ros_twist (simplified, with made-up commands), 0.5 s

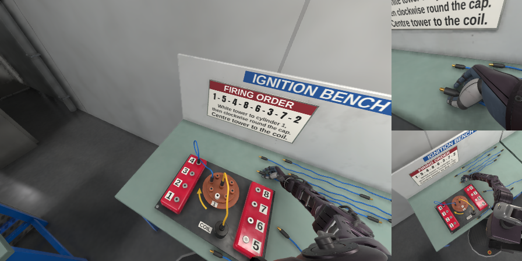R 437 -464 834, 44 51 -74, 76 -65 0, 13, tips 12 21 105, 13 58 105, 5 36 62, -8 34 55, -18 33 50. Base. Camera 129 -21 1568, 68 -15 -72, -22 -98 0

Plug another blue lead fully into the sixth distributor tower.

twist: {linear: {x: 0.001, y: 0.001, z: -0.002}, angular: {x: 0.00, y: 0.00, z: 0.00}}
gripper: {position: 0.004}
thumb: {thumb_x: 0.001, thumb_y: 0.015, thumb_z: 0.000}
index: {index_x: 0.000, index_y: -0.010, index_z: 0.000}
middle: {middle_x: 0.000, middle_y: 0.000, middle_z: 0.000}
ring: {ring_x: 0.000, ring_y: 0.000, ring_z: 0.000}
little: {little_x: 0.000, little_y: 0.000, little_z: 0.000}
cmd_vel: {linear: {x: 0.000, y: 0.000}, angular: {z: 0.000}}
